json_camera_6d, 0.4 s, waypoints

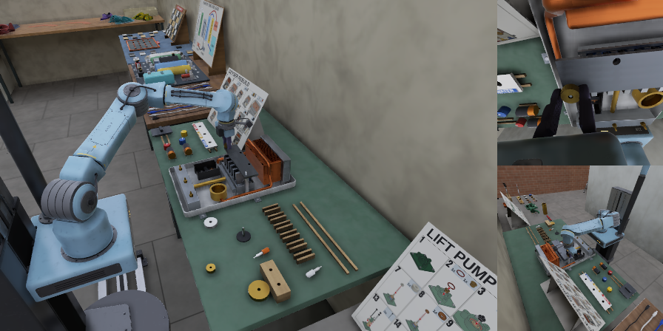R -82 -82 1301, 4 82 56, 48 48 -73, 26. Base. Camera 772, -3 -82 -57
{"arm": {"position": [-0.082, -0.082, 1.301], "rotation": [0.875, -0.298, 0.381, 0.482, 0.480, -0.733], "gripper": 0.026}, "base": [0.000, 0.000, 0.000]}

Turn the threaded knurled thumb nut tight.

{"arm": {"position": [-0.091, -0.079, 1.301], "rotation": [0.993, 0.038, -0.115, -0.116, 0.562, -0.819], "gripper": 0.000}, "base": [0.000, 0.000, 0.000]}
